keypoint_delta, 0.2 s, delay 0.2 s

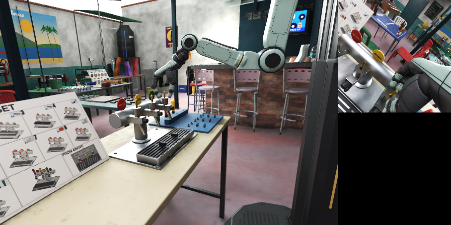R -28 154 939, 0 100 0, -94 0 35, 32, tips 20 31 148, 30 82 150, 8 84 149, -13 48 79. Base. Camera 1149, -1 25 97, 100 4 0

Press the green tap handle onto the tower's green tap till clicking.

R499481538507500497498501501t500498500i501501501m500500500r500500501 B500500500
